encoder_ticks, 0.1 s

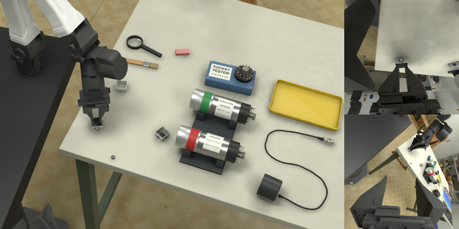R joints -9 -5 139 50 32 37, 253 -170 134, 9 84 -53, 71 32 63, 75. L joints 19 -7 145 21 65 -46, 288 180 23, 18 -50 -85, 94 35 0, 14. Camera 551 -598 1175, -5 59 -81, 98 18 7
1947,1996,3630,2613,2416,2468,75,2259,1965,3703,2282,2793,1519,14

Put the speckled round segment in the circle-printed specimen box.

1947,1996,3630,2613,2416,2468,75,2260,1948,3679,2320,2794,1522,14
